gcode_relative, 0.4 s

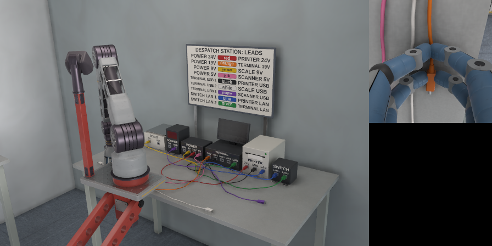R 459 293 814, 0 -1 -100, -100 6 0, 0, tips 19 -4 146, 18 5 146, -18 11 146, -18 -11 145. Base. Camera -838 -1025 1661, 79 52 -31, 54 -84 -4

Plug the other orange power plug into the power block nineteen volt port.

G91 G1 X6.6 Y-5.6 Z42.7 A-0.1 B0.0 C-2.0 S0.0
